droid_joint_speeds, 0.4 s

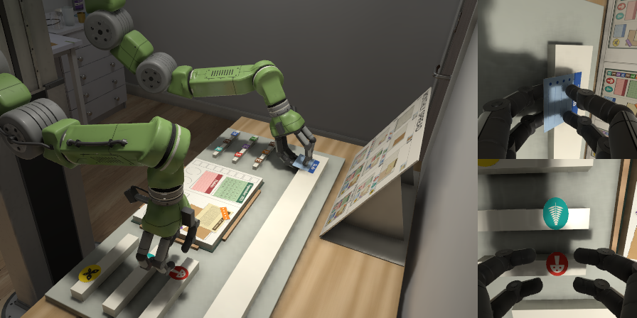R joints 0 -2 49 60 129 135 38, 526 -201 71, 0 0 -100, -1 100 0, 38, tips 19 -29 132, 18 25 130, -18 25 130, -18 -25 130. L joints 14 -1 38 64 163 84 -39, 629 304 50, 51 0 -86, 86 0 51, 17, tips 19 17 146, 18 -17 147, -18 -17 147, -18 15 147. Torso joints 741. Base. Camera 868 -663 657, -35 77 -53, 90 43 5

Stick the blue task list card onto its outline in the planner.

[0.00, 0.00, 0.00, 0.00, 0.00, 0.00, 0.00, 0.71, 0.000, 0.004, 0.001, 0.000, 0.000, 0.000, 0.000, 0.000, 0.000, 0.000, 0.000, 0.000, 0.00, 0.00, 0.08, 0.03, -0.06, 0.14, -0.04, 0.89, 0.000, -0.012, 0.000, 0.000, 0.000, 0.000, 0.000, 0.000, 0.000, 0.000, -0.016, 0.000, 0.000, 0.000, 0.000, 0.000]
